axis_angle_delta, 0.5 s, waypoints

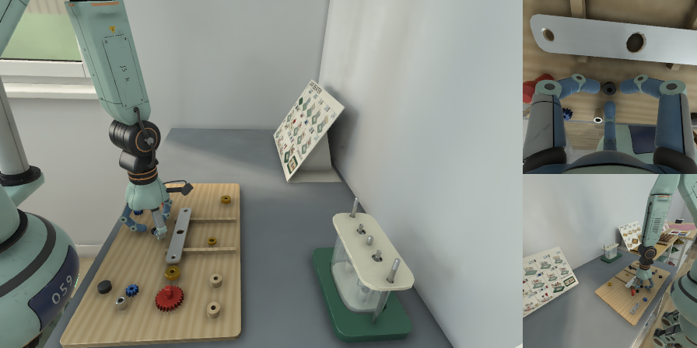R 242 139 19, 1 1 -100, -44 -90 -1, 32, tips 0 -24 133, 21 12 132, -21 12 132. Base. Camera 442 -410 492, 9 86 -49, 100 -8 4

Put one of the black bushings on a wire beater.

position: 0.0 0.0 -0.9; rotation: -0.07 1.00 0.02 0.2; gripper: 3.3; thumb: 0.0 0.1 0.0; index: 0.1 0.0 0.0; middle: 0.0 0.0 0.0
base: 0.0 0.0 0.0
